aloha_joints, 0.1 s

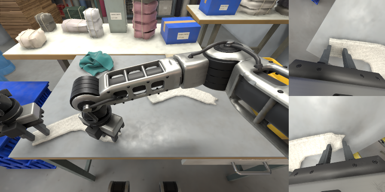R joints 83 -7 -99 95 -98 83 -53, 294 117 757, 0 0 -100, -41 -91 0, 32. L joints 66 90 -82 129 -101 77 -115, 297 356 759, 0 0 -100, 43 -90 0, 34. Torso joints 288. Base. Head 0 49. Camera 118 0 1158, 66 0 -75, 0 -100 0
[1.147, 1.572, -1.439, 2.245, -1.755, 1.341, -2.004, 0.31, 1.447, -0.127, -1.720, 1.661, -1.709, 1.453, -0.917, 0.29, 0.288, 0.000, 0.000, 0.000, 0.000, 0.850]

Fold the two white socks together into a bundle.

[1.145, 1.572, -1.440, 2.244, -1.757, 1.339, -2.004, 0.31, 1.445, -0.127, -1.721, 1.659, -1.709, 1.452, -0.918, 0.29, 0.288, 0.000, 0.000, 0.000, -0.001, 0.853]
